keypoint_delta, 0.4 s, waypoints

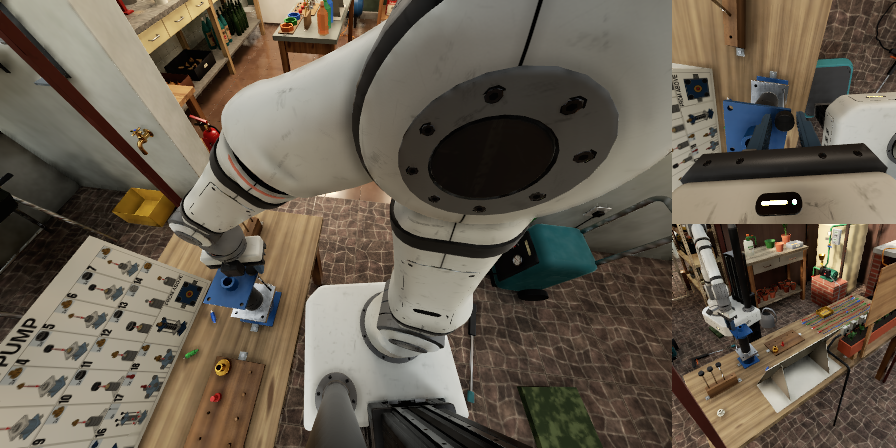R -205 516 187, 1 100 0, 100 -1 8, 35. Base. Camera 788, 0 85 52, 100 0 0

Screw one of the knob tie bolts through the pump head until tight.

R501500501523500458477502538 B500500501
